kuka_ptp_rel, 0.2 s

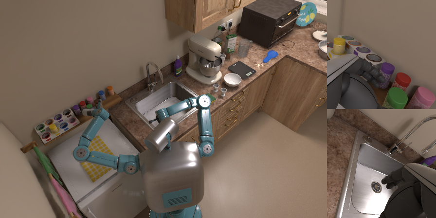R joints 137 14 -82 117 -90 98 -78, 410 3 1074, 0 0 -100, 100 0 0, 96, tips 15 -12 123, 21 106 124, 4 106 125. L joints -14 111 50 112 51 -88 146, 577 482 1163, 84 5 -55, 6 -100 -1, 55, tips 15 -12 125, 22 -82 125, 4 -82 125. Torso joints 191. Base. Camera -638 98 2399, 65 -8 -75, -19 -98 -6

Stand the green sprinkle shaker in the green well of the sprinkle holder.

L: PTP_REL {A1 -1.58, A2 0.81, A3 -0.58, A4 -1.06, A5 -0.72, A6 1.55, A7 1.18}
L: GRIP(55.9)
